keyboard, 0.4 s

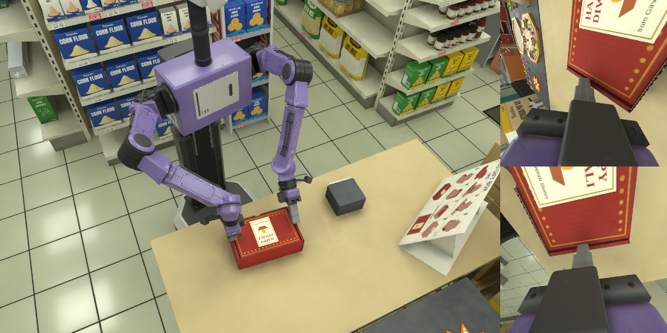R -83 1284 733, 0 100 0, 30 0 -95, 0. L 152 1280 803, 21 71 -67, -22 71 67, 0. Base. Camera 2181, -1 77 64, 100 1 0

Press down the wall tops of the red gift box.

R> f8 L> f8
